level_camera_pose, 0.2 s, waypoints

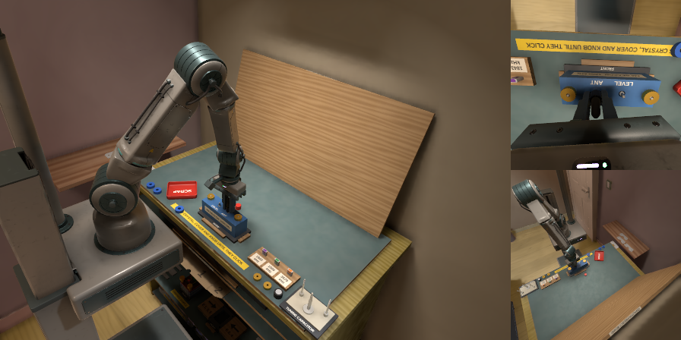R -42 782 919, 0 100 0, -79 0 61, 18. Base. Camera 1700, 4 56 83, 100 -7 0
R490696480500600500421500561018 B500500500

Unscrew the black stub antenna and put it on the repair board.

R490695480500600500421500562000
